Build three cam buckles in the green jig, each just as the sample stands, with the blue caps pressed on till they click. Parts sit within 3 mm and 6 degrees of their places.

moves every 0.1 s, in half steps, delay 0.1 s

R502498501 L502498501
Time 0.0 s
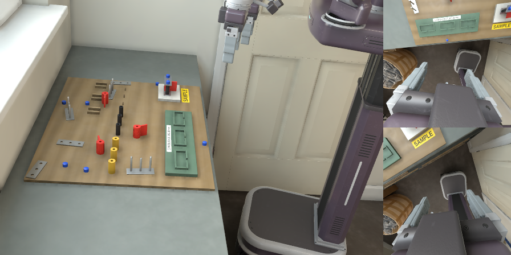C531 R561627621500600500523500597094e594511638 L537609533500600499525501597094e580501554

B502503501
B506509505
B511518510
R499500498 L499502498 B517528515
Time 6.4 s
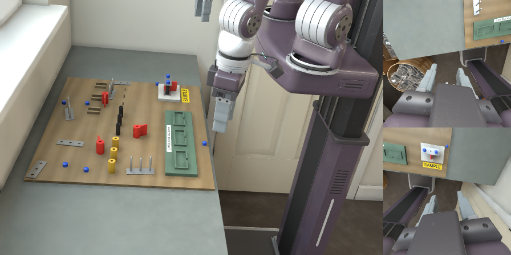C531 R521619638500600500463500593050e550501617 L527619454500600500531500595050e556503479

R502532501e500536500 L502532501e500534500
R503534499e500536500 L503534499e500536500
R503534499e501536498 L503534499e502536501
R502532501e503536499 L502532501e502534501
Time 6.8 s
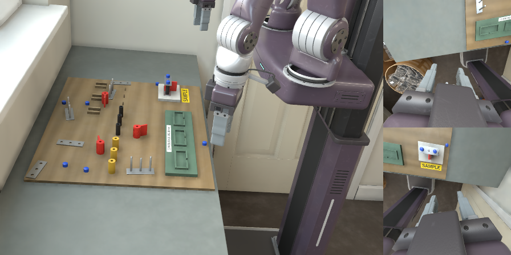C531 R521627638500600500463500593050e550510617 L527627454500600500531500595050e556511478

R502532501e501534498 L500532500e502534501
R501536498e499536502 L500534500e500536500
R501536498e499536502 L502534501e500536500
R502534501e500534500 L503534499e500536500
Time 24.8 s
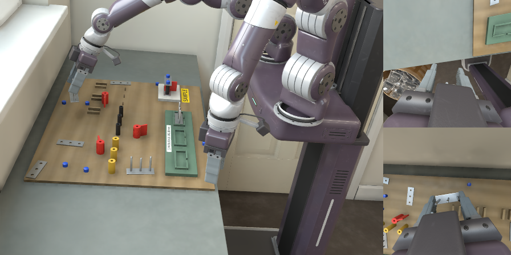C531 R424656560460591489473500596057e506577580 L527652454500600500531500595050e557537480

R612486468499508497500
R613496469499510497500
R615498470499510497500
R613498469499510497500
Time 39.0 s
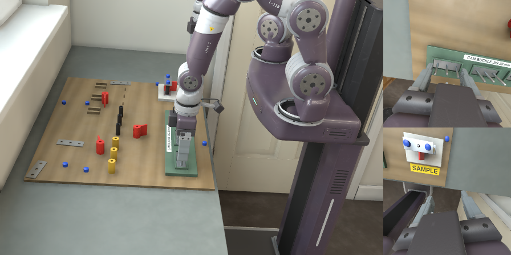C531 R521653638500600500463500593068e550536617 L509674506499600501496499600068e534551504

hold
hold
L503482499
L498466499499504502500
L475454499500516500500
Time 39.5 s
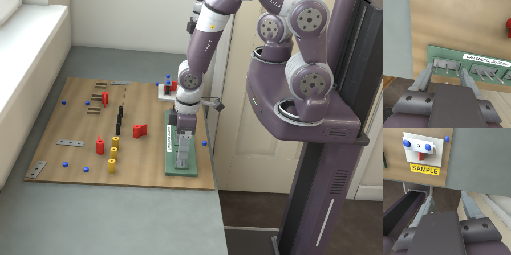C531 R521653638500600500463500593068e550536617 L509671506499600501496499600068e535550504

L449448499500530500500
L424464498500548500500
L409484495500562500500
L403496494500568500500
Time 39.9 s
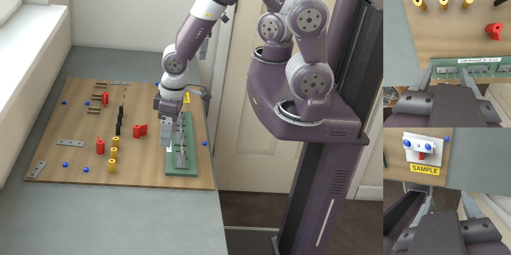C531 R521653638499600500463500593068e550536617 L496663506500600501526499597068e536547504

L404500495500570500500
L406502496499568502500
L409504495499564502500
L420512495501550503500
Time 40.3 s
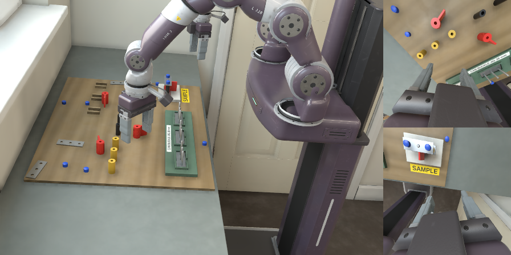C531 R521653638500600500463500593068e550536617 L474663505501600500570499571068e525556503

L437520496501534503500
L462520497501520503500
L484518499
L496510500498502503500
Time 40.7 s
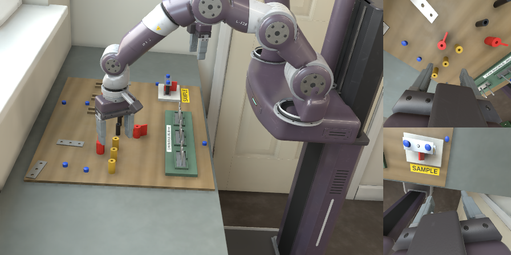C531 R521653638500600500463500593068e550536617 L462667505501600501585499553068e516566503

hold
hold
hold
hold
L502514497502498501465
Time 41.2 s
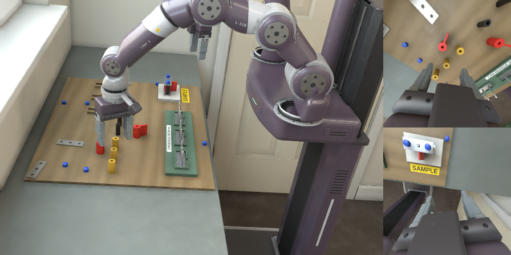C531 R521653638500600500463500593068e550536617 L462668505500600499585500552068e516567503

L502530497
L499542497
L499544497500500500500
L501534498
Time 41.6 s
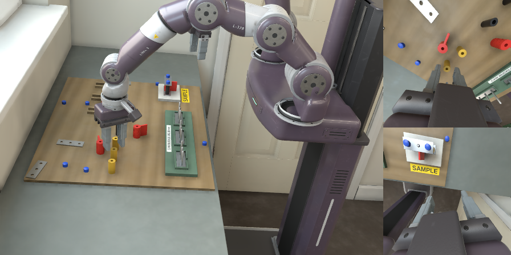C531 R521653638500600500463500593068e550536617 L462674504500600500585500553033e514571503

L503520499
L503508499
hold
hold
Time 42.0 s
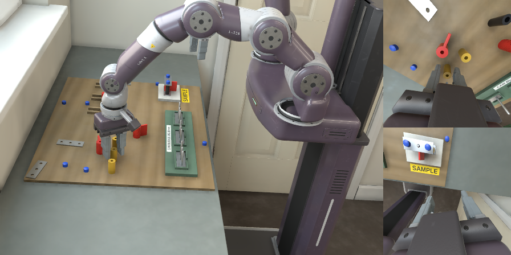C531 R521653638500600500463500593068e550536617 L462679504500600500585500553033e512574503

L503498499500500500467
hold
hold
hold
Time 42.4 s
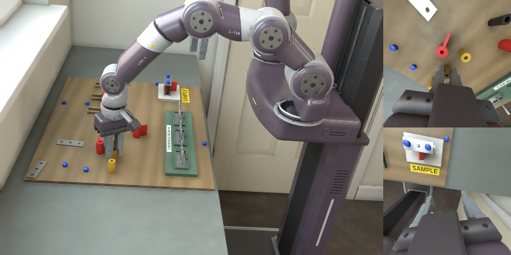C531 R521653638500600500463500593068e550536617 L462679504500600500585500553017e512574503

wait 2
L501480498
L501458498
L505428503
L514406511500502500500
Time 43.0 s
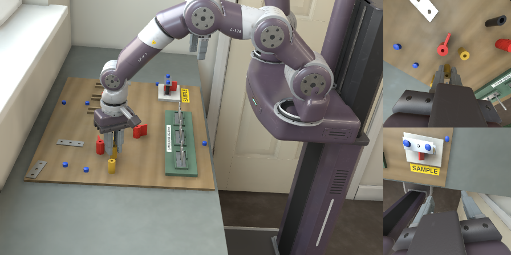C531 R521653638500600500463500593068e550536617 L462675504500600500585500553017e513571503

L543414534500506500500
L573442557501508498500
L589470569501510498500
L593488574501510498500
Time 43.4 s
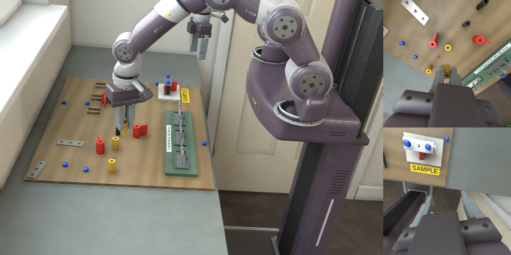C531 R521653638500600500463500593068e550536617 L471658511499600500587501550017e524556507

L596496576501510498500
L597500574501512498500
L592500568501510498500
L583502563501508498500
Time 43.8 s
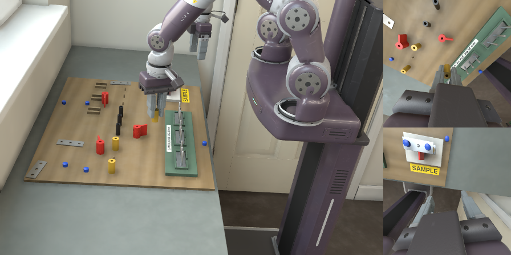C531 R521653638500600500463500593068e550536617 L491657528499600500590501543017e535548515

L567506551504506498500
L553510540504504498500
L533512523501502498500
L519512512
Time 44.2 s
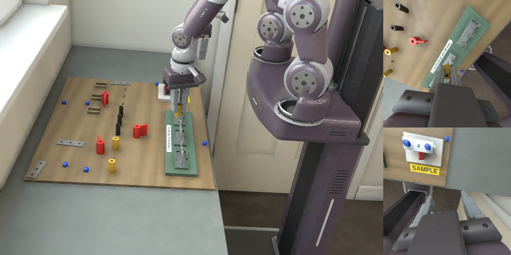C531 R521653638500600499463500593068e550536617 L506659540499600501592500538017e542545521

L510508504
hold
hold
hold
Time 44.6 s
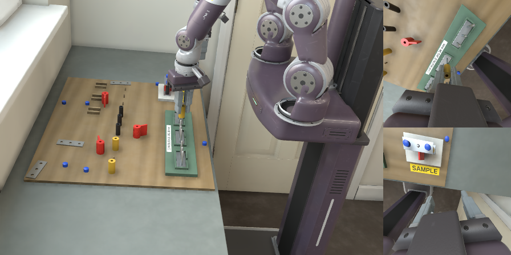C531 R521653638500600500463500593068e550536617 L508661541500600501592500538017e542546522

hold
hold
L501498498
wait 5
L503502499
L503508499499500502500
L501512498
L501514498
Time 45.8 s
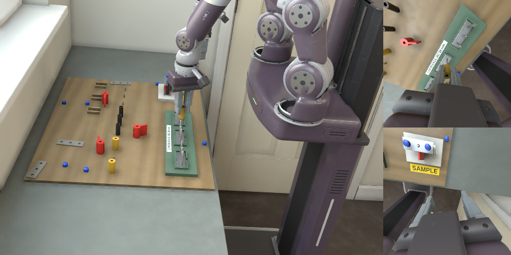C531 R521653638500600500463500593068e550536617 L508662542500600501592500538017e542547523

L501510498
L503504499
L504500498
hold
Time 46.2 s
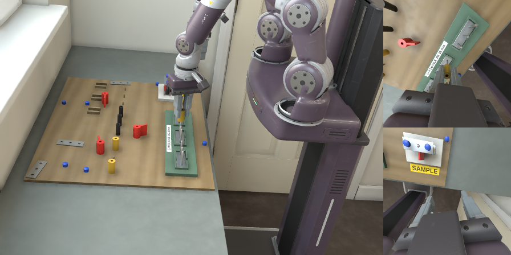C531 R521653638500600499463500593068e550536617 L508664542499600501592500538017e541548524

hold
L501498498
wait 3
L502498497
hold
hold
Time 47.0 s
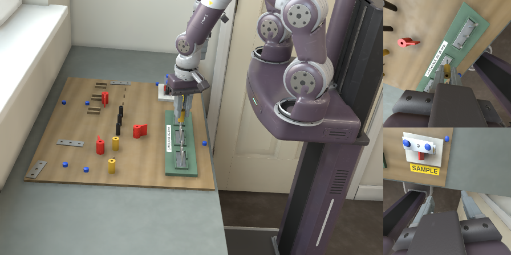C531 R521653638500600499463500593068e550536617 L508664541499600501592500538017e541548524

L501510498
L501522498
L501530498
L502534497
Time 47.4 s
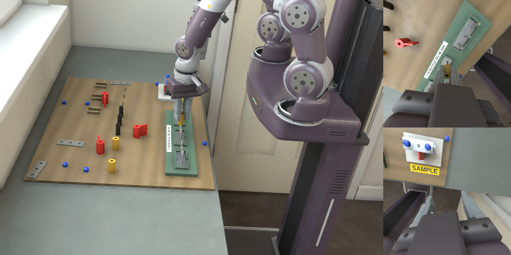C531 R521653638500600499463500593068e550536617 L508668542500600500592500538017e539550524

L504532498
L504526498
L501518498
L501510498
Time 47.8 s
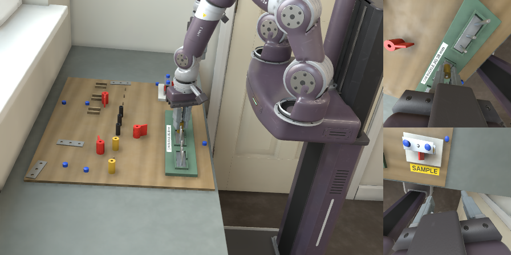C531 R521653638500600500463500593068e550536617 L508675541500600501592500538017e536555526

hold
hold
L503500499500502500512
hold
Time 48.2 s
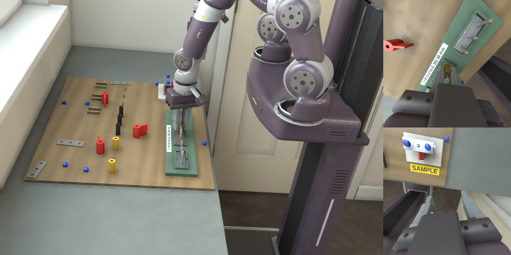C531 R521653638500600499463500593068e550536617 L508676541499600501593500538017e535556527

L501500498500500500500
hold
hold
hold
L504484498
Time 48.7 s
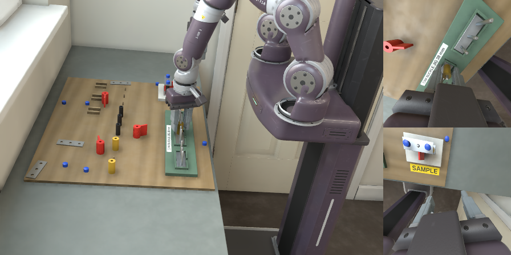C531 R521653638500600499463500593068e550536617 L508676541500600500593500538029e535556527

L501468498
L488448497502498501500
L467436496504496500500
L436450493508494503500
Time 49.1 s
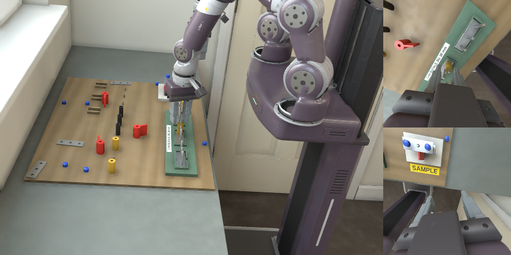C531 R521653638500600499463500593068e550536617 L506668541499600501592500539029e537552525

L406474489511490505500
L394490486513488506500
L392496488514488508500
L396500490513488510500
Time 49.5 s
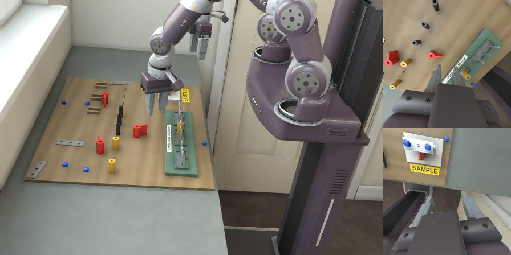C531 R521653638500600499463500593068e550536617 L485662539496599510589499545029e532552519

L400504490511488509500
L418510492510492506500
L439518493507494504500
L463520496504496505500
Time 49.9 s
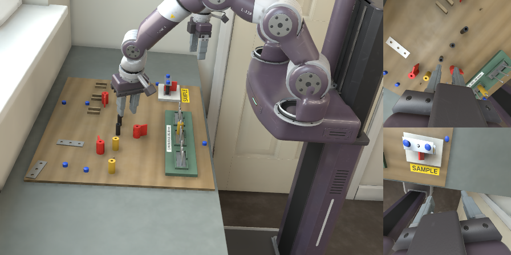C531 R521653638500600500463500593068e550536617 L465664537491598517586499552029e522561516

L485518498
L497508498
hold
hold
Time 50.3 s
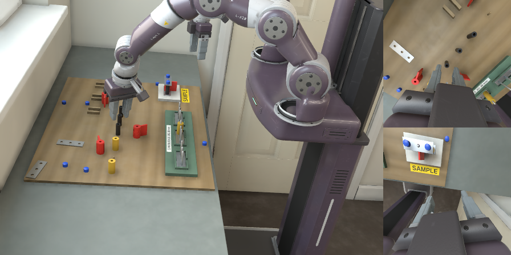C531 R521653638500600500463500593068e550536617 L461667537489598518585500552029e519566515

hold
hold
L501514503
L500532504
L498544503
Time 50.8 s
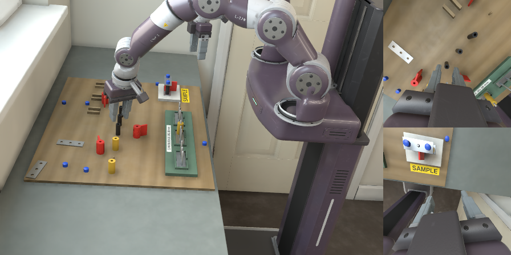C531 R521653638500600500463500593068e550536617 L461669538489598518585500552029e518567516

L498548503
L499536502
L502522501
hold
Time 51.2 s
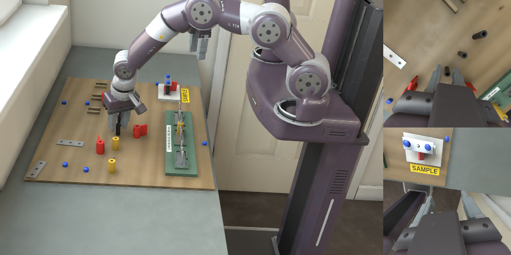C531 R521653638500600500463500593068e550536617 L460679539489598518585500553029e515574517

L503500499
hold
hold
L501498498500500500471
hold
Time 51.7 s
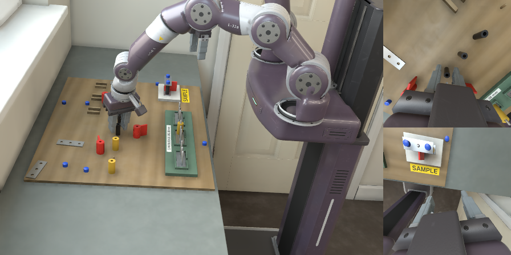C531 R521653638500600500463500593068e550536617 L460679539489598518585500552029e515575517

hold
hold
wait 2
L501480498
L503458499
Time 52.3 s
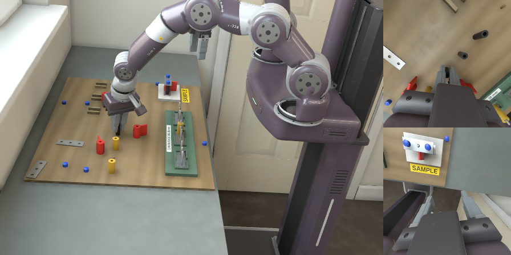C531 R521653638500600500463500593068e550536617 L460679539489598518585500552012e515575517

L505426496500502500500
L512404491500506500500
L541416471500514500500
L572442448498522499500
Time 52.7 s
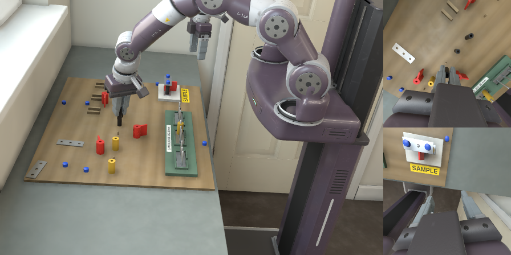C531 R521653638500600499463500593068e550536617 L462662537488598518587501549012e520564516

L593470433499528497500
L601490428499532497500
L602496427499534497500
L602496427498534499500
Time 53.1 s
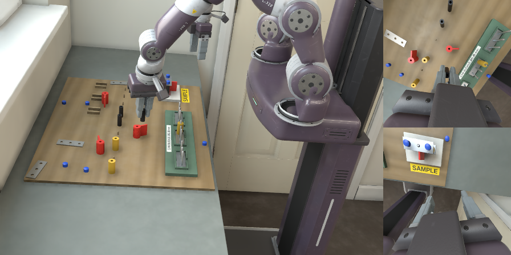C531 R521653638500600499463500593068e550536617 L482657523493598520596501529012e531551507

L599498432498530499500
L589498440499526497500
L572498448499518497500
L556498459498512499500e525486483
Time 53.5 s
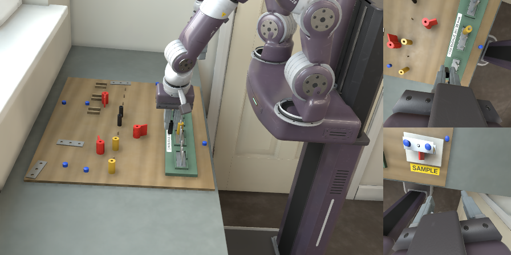C531 R521653638500600499463500593068e550536617 L502656509497598521600501509012e543544500

L540498473e516490489
L524500484e509496494
L512500491501502498500e502500497
Le498500499
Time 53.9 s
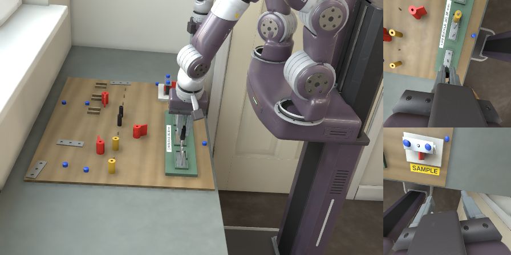C531 R521653638500600500463500593068e549536618 L509656504499598521600500505012e547542497

L501500498500500500500
hold
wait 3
L503504495
L504512490
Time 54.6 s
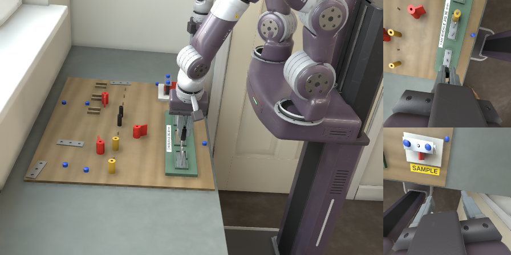C531 R521653638500600500463500593068e549536618 L509656504499598521600500504012e547542496

L503520488499500502500
L504524486
L505524489
L504522493
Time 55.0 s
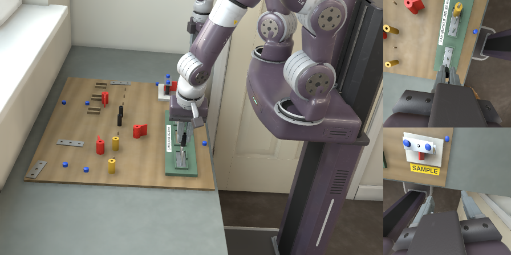C531 R521653638500600500463500593068e549536618 L509660501499598521600500504012e545545495

L503514495
L501508498
hold
hold
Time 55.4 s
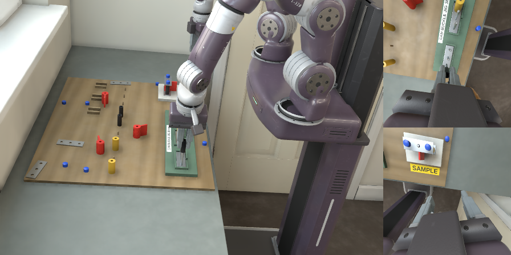C531 R521653638500600500463500593068e549536618 L510664501499598521600501504012e542547494

hold
L503508499
L503520499
L501532498
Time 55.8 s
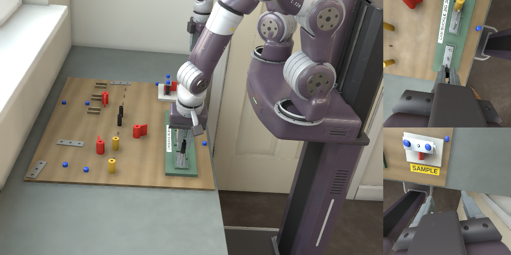C531 R521653638500600500463500593068e549536618 L510665501499598521600501504012e542548494

L501536498
L503534499
L503526499
L503518499
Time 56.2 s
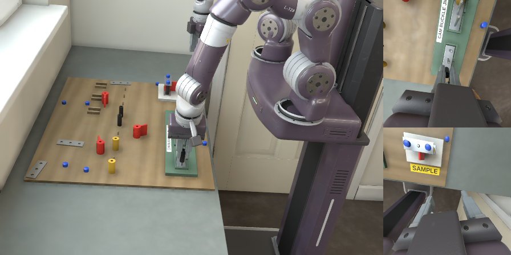C531 R521653638500600500463500593068e549536618 L510673501499598521600500504012e538553493

L501510498
hold
hold
L501500498500500500512
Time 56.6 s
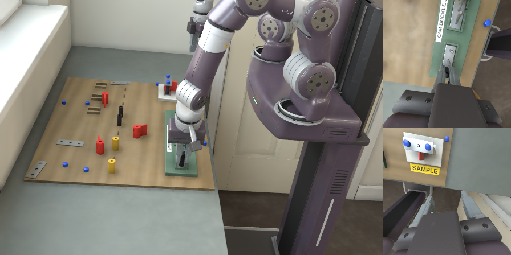C531 R521653638500600500463500593068e549536618 L510676501499598521600501504012e537556493

hold
hold
hold
L502498501
hold
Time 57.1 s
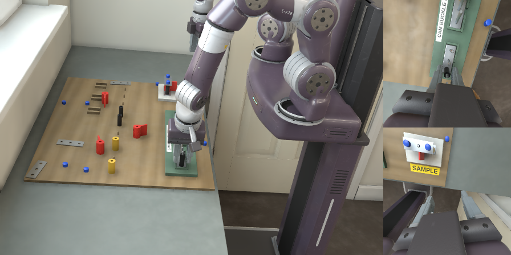C531 R521653638500600500463500593068e549536618 L510676500499598521600500504024e536556493

hold
hold
L503484499499500502509
L499466497
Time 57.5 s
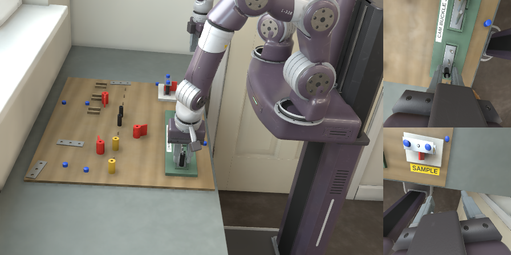C531 R521653638500600500463500593068e549536618 L510676501499598521600501504024e536556493

L488446497500498500500
L466434493498496499500
L434452485492490497500
L407478480488486497500
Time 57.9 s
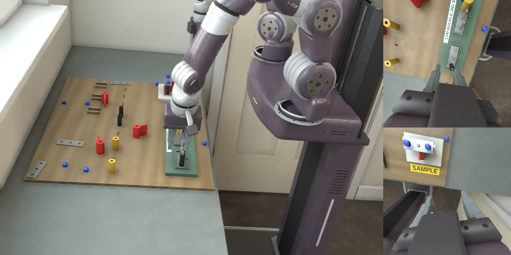C531 R521653638500600500463500593068e549536618 L504664499498598519600501507033e540548494

L392494478485482498500
L393500479485480498500
L396504478485482498500
L400506478487484499500
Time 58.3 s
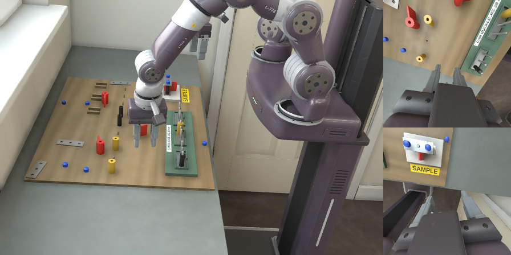C531 R521653638500600500463500593068e549536618 L480662494499600507598500520033e529553495

L417514482491488499500
L437520484493492500500
L461522490494494501500
L485518498
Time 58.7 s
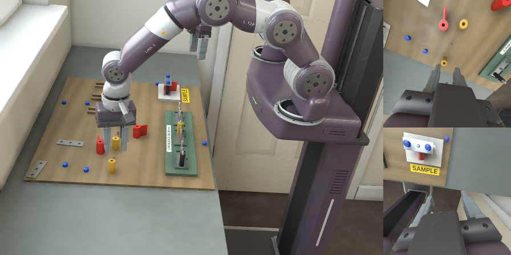C531 R521653638500600500463500593068e549536618 L464666491500600500596500528033e518564495

L497510501
L501502498
hold
hold
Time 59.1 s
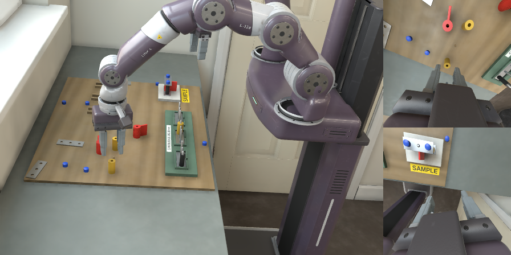C531 R521653638500600500463500593068e549536618 L462668491500600500596500529033e516567495

hold
L503514499
L503530499501500498500
L501540498
L503546499
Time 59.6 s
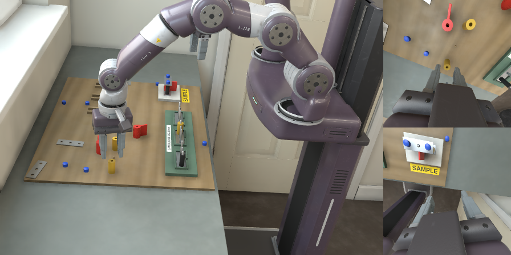C531 R521653638500600500463500593068e549536618 L462671491500600500596500529033e515569495

L503536499
L503520499
L503508499
hold
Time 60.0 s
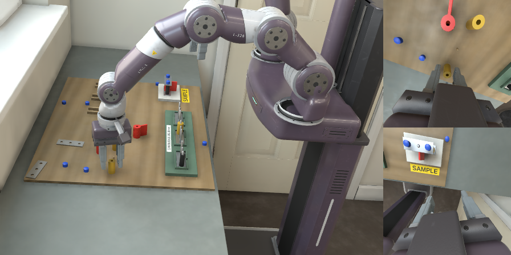C531 R521653638500600500463500593068e549536618 L462679491501600500596499529033e513575495

hold
L501498498500500500467
hold
hold
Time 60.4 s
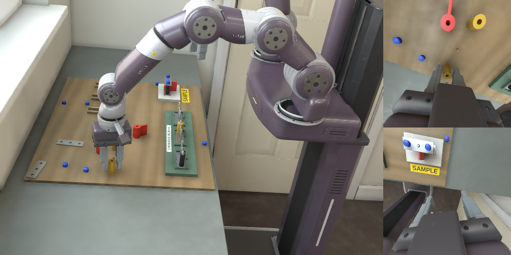C531 R521653638500600500463500593068e549536618 L462679490501600500596499529017e512575495

hold
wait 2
L503482499
L503462499
L503434502
